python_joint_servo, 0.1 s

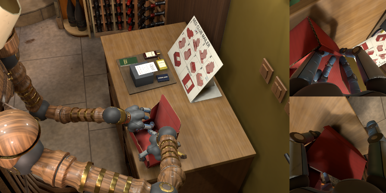R joints 43 84 -120 105 83 -47 -113, 606 -114 854, 1 30 -96, -100 6 1, 138, tips 0 -82 179, 121 0 175, 7 76 179, -119 1 177. L joints 73 10 -110 117 -25 -83 -37, 636 72 869, 70 15 -70, -26 96 -6, 22, tips 0 21 179, 20 -1 179, 1 -20 179, -22 -1 181. Torso joints 410. Base. Camera 224 -901 2329, 24 59 -77, 93 -38 0
right.servo_j([0.747, 1.472, -2.100, 1.841, 1.454, -0.820, -1.979])
right.gripper.move(0.138)
right.move_thumb(0.000, -0.082, 0.179)
right.move_index(0.121, 0.000, 0.175)
right.move_middle(0.007, 0.076, 0.179)
right.move_ring(-0.119, 0.001, 0.177)
left.servo_j([1.275, 0.174, -1.927, 2.034, -0.441, -1.444, -0.639])
left.gripper.move(0.022)
left.move_thumb(0.000, 0.021, 0.179)
left.move_index(0.020, -0.001, 0.179)
left.move_middle(0.001, -0.020, 0.179)
left.move_ring(-0.022, -0.001, 0.181)
torso.move(0.410)
base.move(0.000, 0.000, 0.000)

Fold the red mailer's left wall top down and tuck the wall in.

right.servo_j([0.748, 1.478, -2.102, 1.850, 1.439, -0.818, -1.973])
right.gripper.move(0.123)
right.move_thumb(-0.002, -0.062, 0.178)
right.move_index(0.121, 0.000, 0.176)
right.move_middle(0.013, 0.054, 0.177)
right.move_ring(-0.129, 0.000, 0.171)
left.servo_j([1.253, 0.114, -1.858, 2.013, -0.467, -1.463, -0.706])
left.gripper.move(0.020)
left.move_thumb(0.000, 0.018, 0.178)
left.move_index(0.013, 0.006, 0.176)
left.move_middle(0.003, -0.021, 0.179)
left.move_ring(-0.008, 0.002, 0.175)
